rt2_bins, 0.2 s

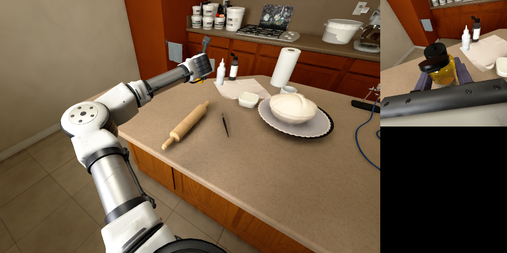R 992 -46 1190, 94 -6 -34, -6 -100 1, 43. Base. Head 0 42. Camera 253 1 1478, 74 0 -67, 0 -100 0

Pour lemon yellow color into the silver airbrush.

0 128 128 128 128 128 128 159 131 122 126 128 128
